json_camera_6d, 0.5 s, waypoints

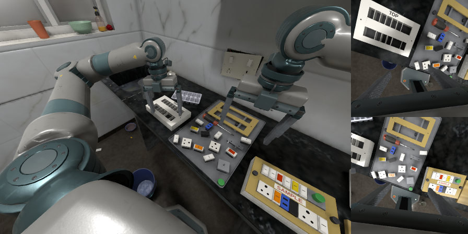R 219 42 380, 0 71 71, 84 39 -39, 128. L -44 -26 557, 11 78 61, 95 10 -30, 128. Base. Camera 1390, 0 -70 -71
{"right": {"position": [0.219, 0.042, 0.380], "rotation": [0.548, -0.592, 0.591, 0.836, 0.387, -0.389], "gripper": 0.128}, "left": {"position": [-0.044, -0.026, 0.557], "rotation": [0.292, -0.616, 0.732, 0.950, 0.096, -0.298], "gripper": 0.128}, "base": [0.000, 0.000, 0.000]}

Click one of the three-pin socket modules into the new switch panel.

{"right": {"position": [0.219, 0.043, 0.381], "rotation": [0.548, -0.592, 0.590, 0.836, 0.388, -0.388], "gripper": 0.128}, "left": {"position": [-0.018, -0.044, 0.545], "rotation": [0.294, -0.679, 0.673, 0.956, 0.208, -0.208], "gripper": 0.128}, "base": [0.000, 0.000, 0.000]}
